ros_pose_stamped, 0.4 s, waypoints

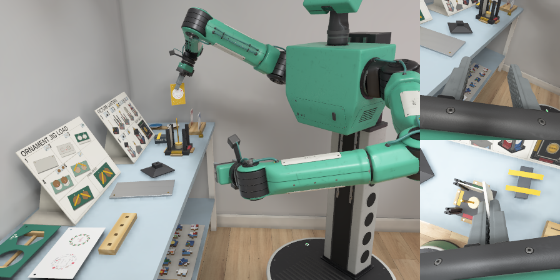R 324 -729 313, 48 -13 -87, -24 -97 1, 2. L 609 61 231, -30 -93 -20, -95 31 1, 47. Base. Camera 1156 821 637, -52 -79 -33, -83 56 -5
right_pose: {position: {x: 0.3240, y: -0.7288, z: 0.3130}, orientation: {x: 0.960, y: -0.117, z: 0.254, w: 0.035}}
right_gripper: {position: 0.0021}
left_pose: {position: {x: 0.6086, y: 0.0605, z: 0.2313}, orientation: {x: 0.456, y: -0.625, z: 0.371, w: 0.513}}
left_gripper: {position: 0.0465}
base: {forward: 0.0000, left: 0.0000, turn_left: 0.000}

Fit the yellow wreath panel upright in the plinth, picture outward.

right_pose: {position: {x: 0.3746, y: -0.6701, z: 0.3060}, orientation: {x: 0.931, y: -0.259, z: 0.248, w: 0.070}}
right_gripper: {position: 0.0000}
left_pose: {position: {x: 0.6088, y: 0.0612, z: 0.2311}, orientation: {x: 0.456, y: -0.625, z: 0.371, w: 0.514}}
base: {forward: 0.0000, left: -0.0002, turn_left: 0.000}
